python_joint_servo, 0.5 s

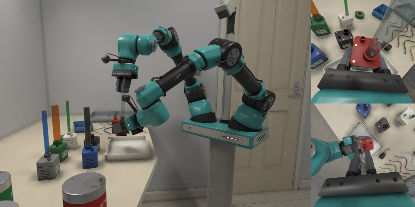R joints -22 43 75 -24 56 15, 748 -67 1081, 25 8 -97, 30 -95 0, 15. L joints -11 60 69 64 44 68, 756 -74 922, 24 -88 -41, -97 -26 -1, 50. Camera 1191 590 1135, -68 -72 -14, -72 69 0
right.servo_j([-0.386, 0.757, 1.316, -0.418, 0.969, 0.259])
right.gripper.move(0.015)
left.servo_j([-0.200, 1.043, 1.205, 1.115, 0.768, 1.178])
left.gripper.move(0.050)

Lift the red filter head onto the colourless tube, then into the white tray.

right.servo_j([-0.389, 0.758, 1.301, -0.417, 0.989, 0.301])
right.gripper.move(0.000)
left.servo_j([-0.202, 1.036, 1.210, 1.114, 0.762, 1.183])
left.gripper.move(0.036)
